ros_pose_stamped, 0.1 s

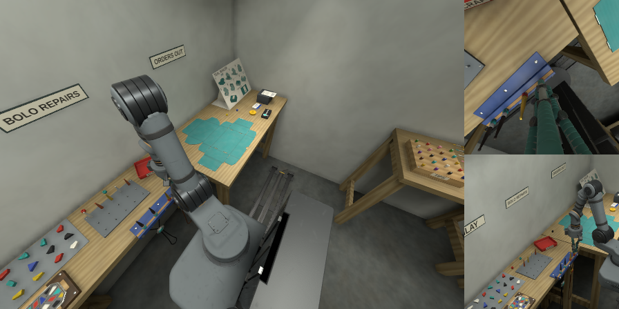R 417 -101 911, -1 0 -100, 0 -100 0, 11. Base. Camera -18 101 1598, 33 -57 -75, -86 -50 0
pose: {position: {x: 0.4173, y: -0.1007, z: 0.9106}, orientation: {x: -1.000, y: -0.001, z: 0.004, w: 0.001}}
gripper: {position: 0.0106}
base: {forward: 0.0000, left: 0.0000, turn_left: 0.000}

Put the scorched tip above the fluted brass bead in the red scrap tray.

pose: {position: {x: 0.4212, y: -0.1025, z: 0.9354}, orientation: {x: -1.000, y: -0.002, z: 0.000, w: -0.001}}
gripper: {position: 0.0000}
base: {forward: 0.0000, left: -0.0001, turn_left: 0.000}
